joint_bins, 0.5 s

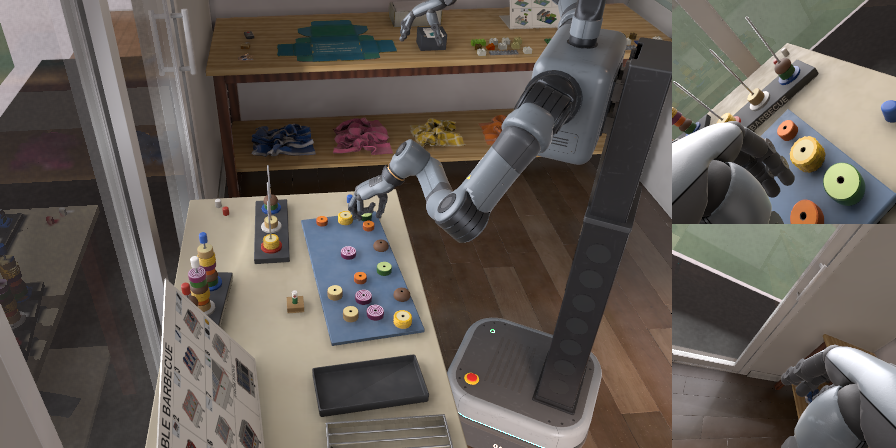R joints 50 92 -32 109 -98 71 -146, 542 -271 393, 0 0 -100, 100 0 0, 96, tips 17 -13 122, 29 106 123, 6 107 125, -18 107 121. L joints 18 55 -58 119 5 -81 97, 487 210 63, 0 0 -100, -88 -47 0, 37, tips 16 -20 124, 26 -74 124, 6 -74 125, -13 -40 67. Torso joints 735. Base. Camera -119 1554 1121, 38 -71 -60, -89 -46 -1

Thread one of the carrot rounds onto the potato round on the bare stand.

128 128 128 128 128 128 128 255 128 128 128 128 128 128 128 128 128 128 128 128 124 120 122 110 119 141 130 65 129 121 128 128 132 128 128 132 128 128 128 128 128 128 128 128
